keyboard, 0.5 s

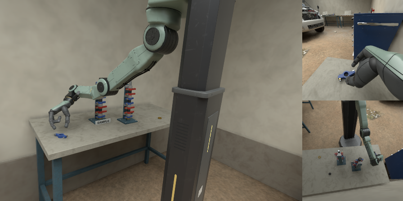R -501 406 944, 35 82 -46, -80 0 -60, 25, tips 20 25 149, 19 87 150, 8 52 89, -14 48 80. Base. Camera 1205, 2 21 98, 100 -9 0

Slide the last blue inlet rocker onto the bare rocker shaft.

> d4 f10 s7 x1
